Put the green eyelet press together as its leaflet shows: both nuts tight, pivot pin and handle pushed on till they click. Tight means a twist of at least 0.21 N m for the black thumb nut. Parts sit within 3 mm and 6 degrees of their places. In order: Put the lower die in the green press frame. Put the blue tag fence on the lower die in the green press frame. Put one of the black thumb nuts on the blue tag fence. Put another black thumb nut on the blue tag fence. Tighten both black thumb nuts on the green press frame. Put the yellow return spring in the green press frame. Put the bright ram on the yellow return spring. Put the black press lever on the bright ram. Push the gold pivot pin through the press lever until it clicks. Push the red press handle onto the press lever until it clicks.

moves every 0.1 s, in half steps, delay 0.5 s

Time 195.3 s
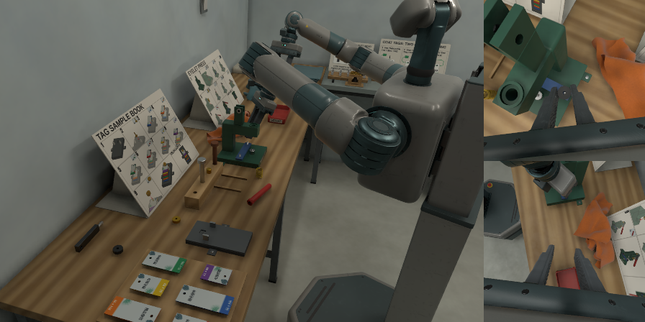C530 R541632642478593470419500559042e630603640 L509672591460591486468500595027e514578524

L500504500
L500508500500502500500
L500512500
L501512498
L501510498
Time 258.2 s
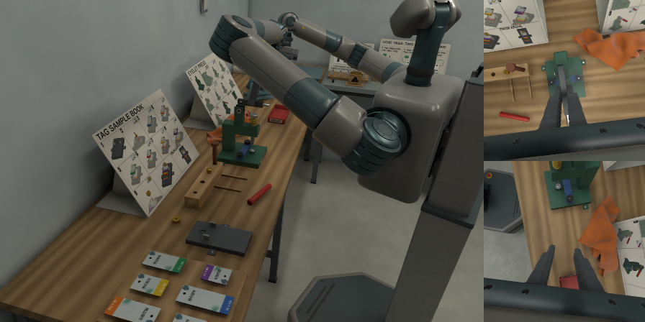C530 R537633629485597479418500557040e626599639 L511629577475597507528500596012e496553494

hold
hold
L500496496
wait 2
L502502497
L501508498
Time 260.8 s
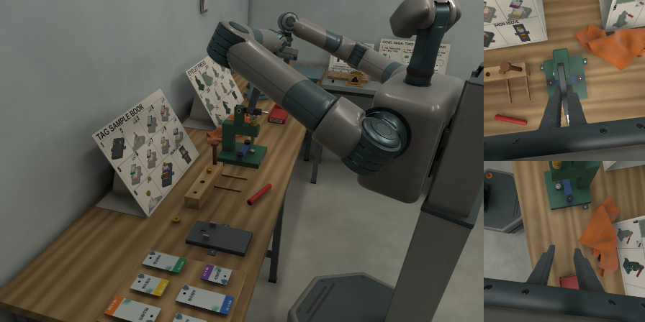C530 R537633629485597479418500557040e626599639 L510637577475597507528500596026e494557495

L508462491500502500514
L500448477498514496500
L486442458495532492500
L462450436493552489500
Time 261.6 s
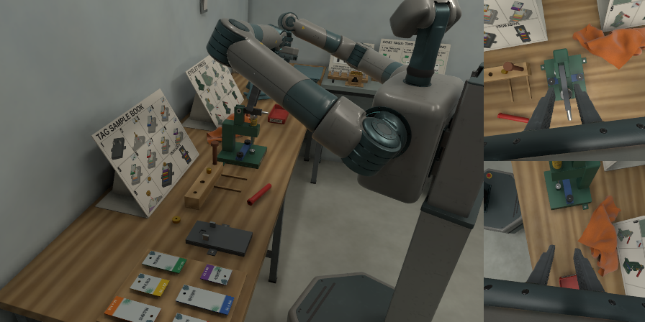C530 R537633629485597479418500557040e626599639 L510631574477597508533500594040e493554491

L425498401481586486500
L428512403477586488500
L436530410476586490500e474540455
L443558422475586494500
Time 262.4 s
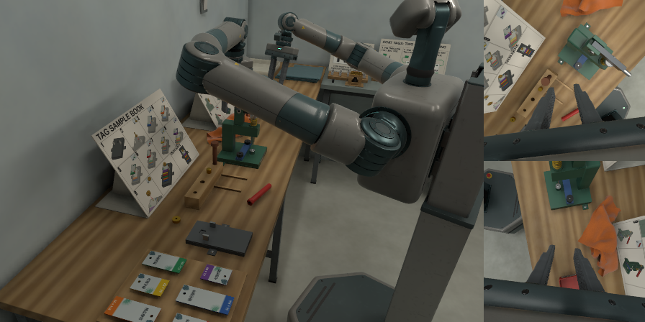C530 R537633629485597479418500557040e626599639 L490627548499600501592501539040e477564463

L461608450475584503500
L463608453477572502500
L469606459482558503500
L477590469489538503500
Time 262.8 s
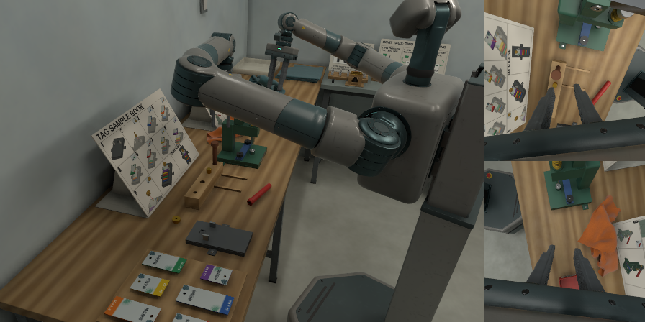C530 R537633629485597479418500557040e626599639 L483640539497599489600503495040e474572462

L486572477
L492544486
hold
hold
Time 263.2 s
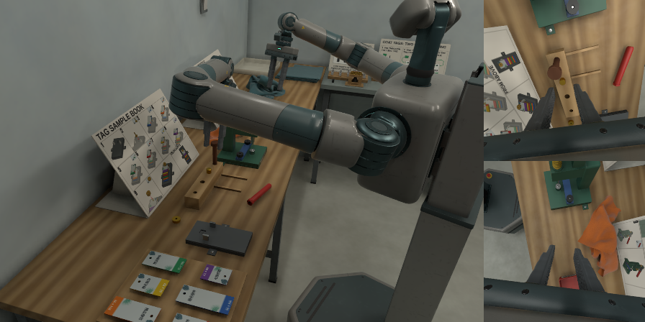C530 R537633629485597479418500557040e626599639 L477657532489597479590501456040e472581462

hold
hold
hold
hold
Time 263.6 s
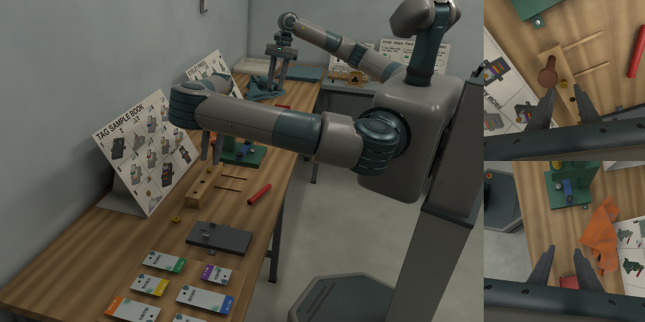C530 R537633629485597479418500557040e626599639 L475666529486597478586500448040e471586461

hold
L502498501
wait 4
L500506496
L499516494e500508504
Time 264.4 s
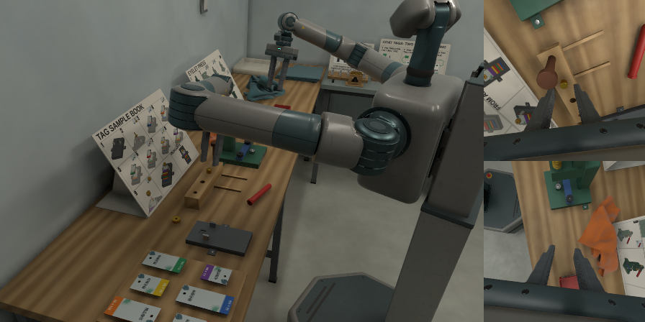C530 R537633629485597479418500557040e626599639 L475667530486597478586500448040e471586461

L498528492e499512502
L496538491
L498538492
L497534493
hold
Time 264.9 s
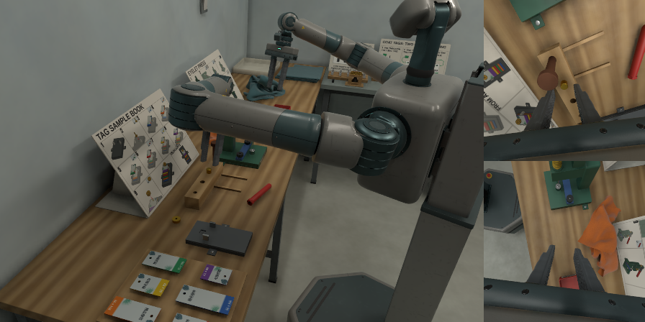C530 R537633629485597479418500557040e626599639 L475668529486597478586500448040e471587461

L499510497501500498460
hold
hold
L501498498500500500500
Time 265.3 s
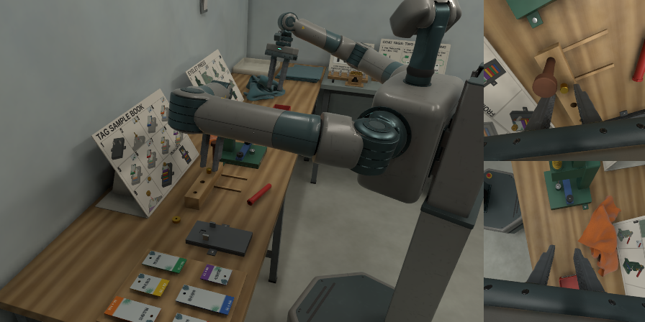C530 R537633629485597479418500557040e626599639 L474673529486597478586500448040e471589461

L501496498
L501480498
L501460498
L501426498
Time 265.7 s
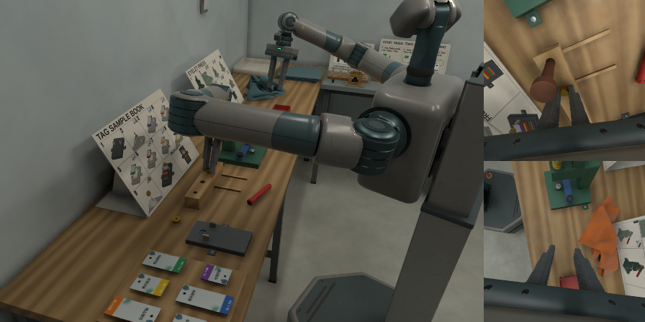C530 R537633629485597479418500557040e626599639 L474674528487597478586500448017e471590461

L504402498503500499500
L512396503513498494500
L527406510526496485500
L544426516544492475500
L558440524560490469500
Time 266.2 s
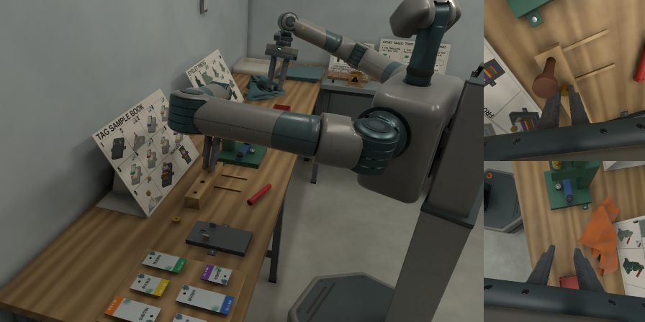C530 R537633629485597479418500557040e626599639 L474670529487597478586500448017e471588461

L567450528570486464500e487532367
L570452532577486461500e492546363
L572452536578486459500
L569452541580486458500
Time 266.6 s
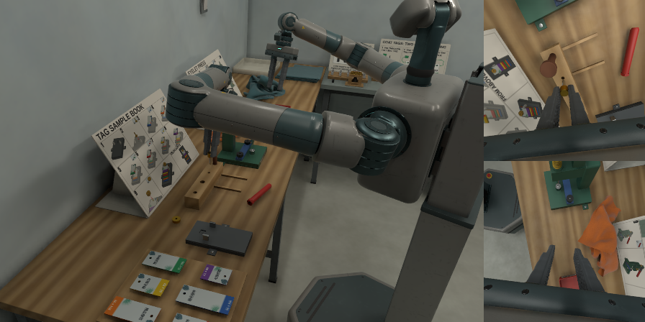C530 R537633629485597479418500557040e626599639 L477656530492599488586501450017e470582454

L559458553581486461500
L546466566583486462500
L531470578583486465500
L521472584584486468500
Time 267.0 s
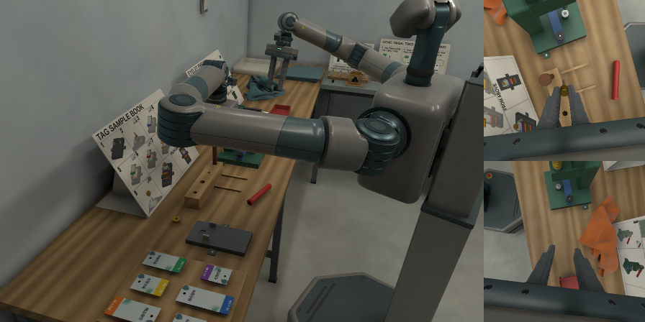C530 R537633629485597479418500557040e626599639 L487649535510596525590502456017e469587434

L511466585583486469500e517606454
L501464581581486473500e518604476
L498466572568488479500
L497474562552490485500
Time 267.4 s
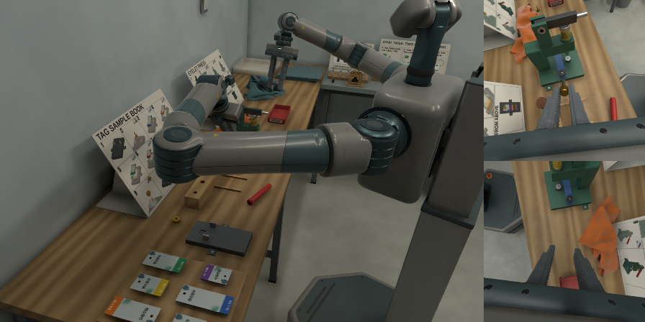C530 R537633629485597479418500557040e626599639 L495643544525575562593500463017e470600418

L501484550532492490500
L505490541
L506496528
hold
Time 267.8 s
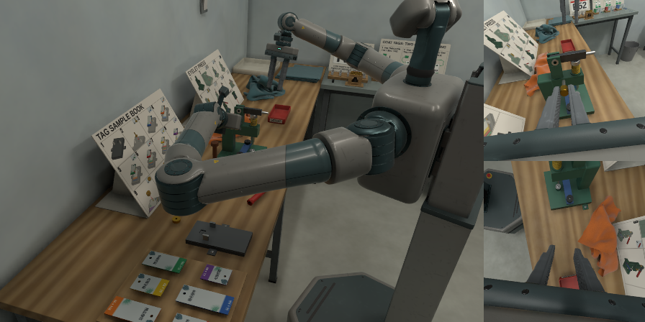C530 R537633629485597479418500557040e626599639 L496638557528540587595500469017e472614413

L504498505
hold
hold
hold
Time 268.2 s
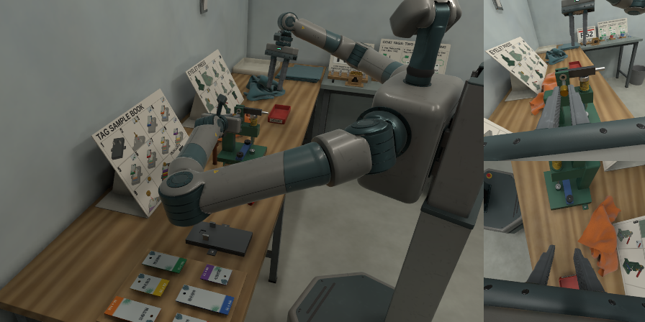C530 R537633629485597479418500557040e626599639 L496637564527526593596500472017e472620416

hold
L503498499
hold
hold
L506498506
L505498510502500501500
L508498514
L508498514
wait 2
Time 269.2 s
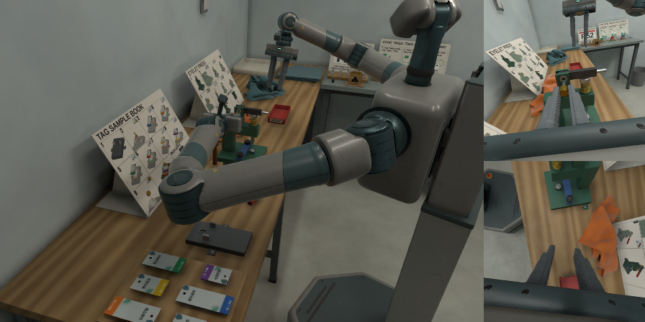C530 R537633629485597479418500557040e626599639 L497637565527526593596500472017e472620417

hold
hold
L505498508
L507496519
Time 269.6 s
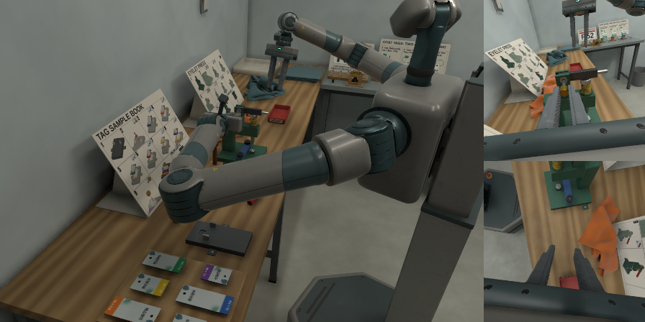C530 R537633629485597479418500557040e626599639 L497637567527525593596500472017e472620419

L510498530
L514498535
L514498535
L512498534
L511498531
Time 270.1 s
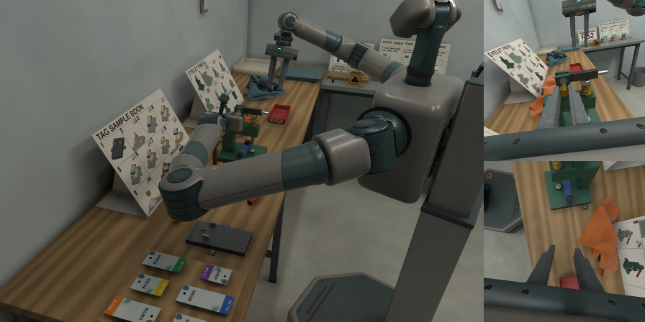C530 R537633629485597479418500557040e626599639 L498637568527525593596500472017e472620421

L511498531
L510498525
L508498517
hold
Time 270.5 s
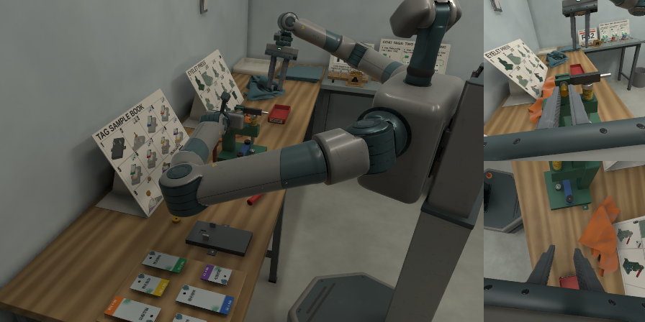C530 R537633628485597479418500557040e626599639 L499637571527525593596500472017e471620425

hold
hold
L506498509
L505498503
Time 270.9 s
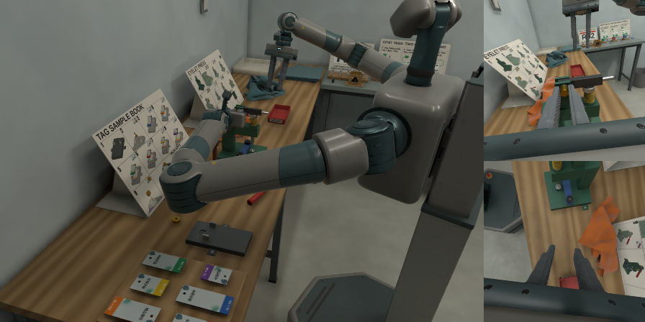C530 R537633628485597479418500557040e626599639 L499637574527525593596500472017e471621428

L503498499
L503498495
L503498495
hold
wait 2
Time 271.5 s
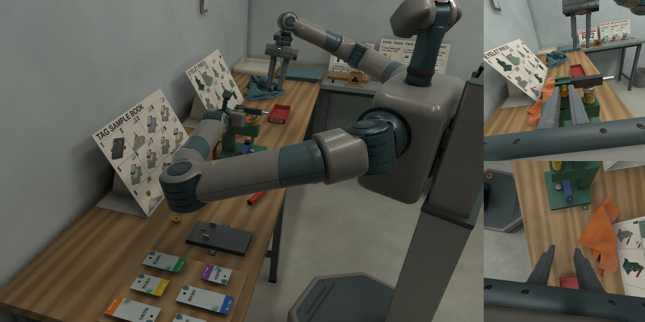C530 R537633628485597479418500557040e626599639 L499637574527525593596500472017e471621427

R506504475500500500503 L504498498e500500504
R514510447 L504498500e499496506
R523522406
R530530373 L503498499500500500515
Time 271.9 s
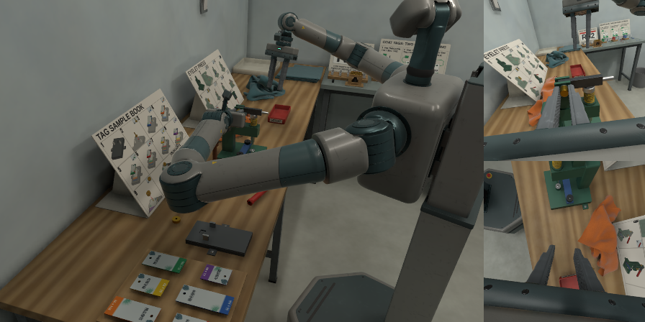C530 R537633629485597479418500557040e626599639 L499637574527525593596500472017e471621427

R534538351
R536542341 L502498497
R531544338 L499494483
R521544334 L492488464
R504544335 L484480436
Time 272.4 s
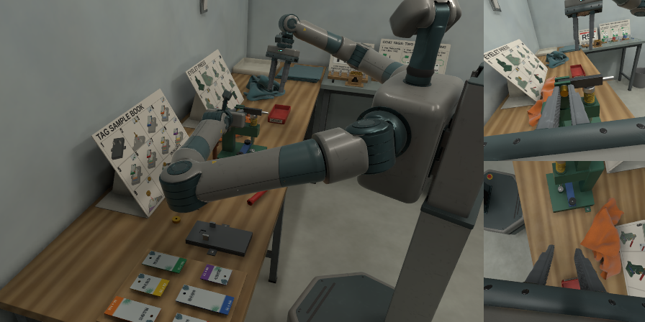C530 R539635621485597479418500557043e628601640 L499637574527525593596500472019e471620427

R486546333 L477474412
R471548335e393524468 L471470395
R463548337 L472470390
R459548340 L476474402
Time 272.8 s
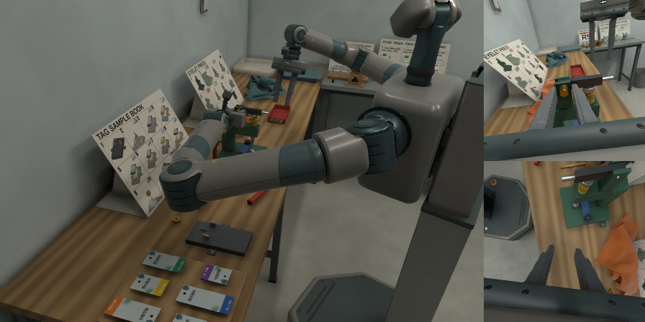C530 R543641598485597480418499558043e627605639 L499636573527525593596500472032e471620425

R457548339 L482476423
R456548340 L492484453
R453548341
R449548343 L501496491
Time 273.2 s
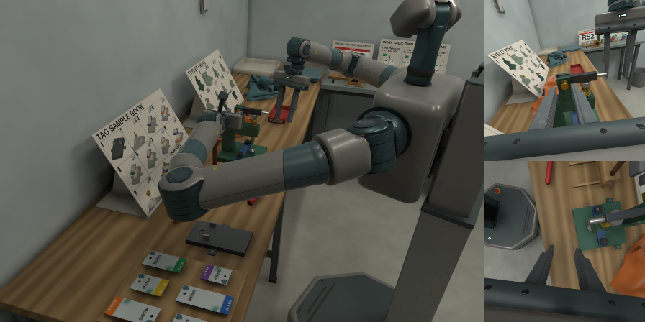C530 R541649573485597479418500558043e613608635 L495633561526525593596500473032e473619411

R444546345
R443546346
R442548351
R449556367
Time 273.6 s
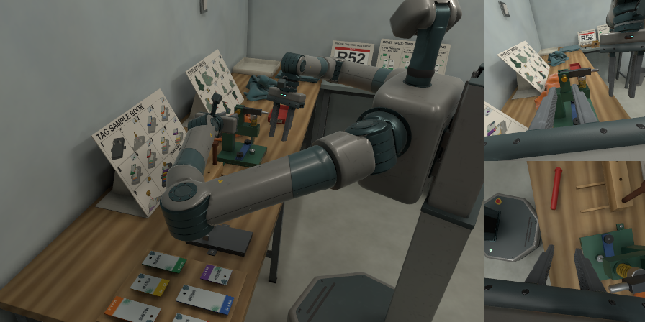C530 R534656549486597479418500557043e592613625 L492630549526525593596500473032e476619401

R457564391
R470562427
R482556458
R492538483
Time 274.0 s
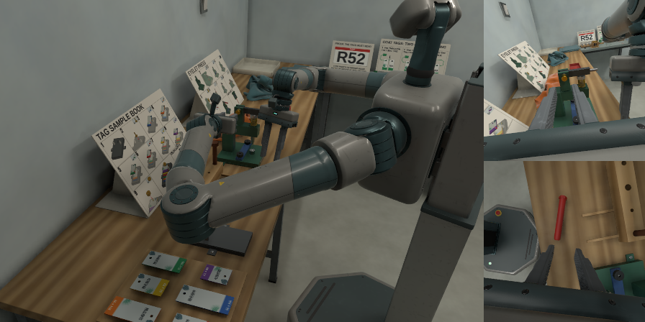C530 R525664525486597479418500557043e573618609 L492630549527525593596500472032e476619401

hold
hold
hold
hold
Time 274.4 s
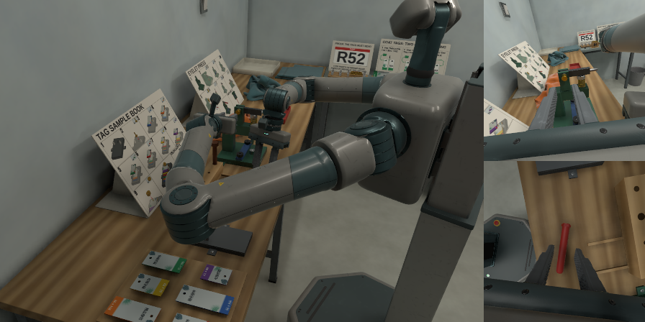C530 R519673509486597479418501557043e564624598 L492630548527525593596500472032e476619401

hold
R503498499
hold
R503498502 L503498502
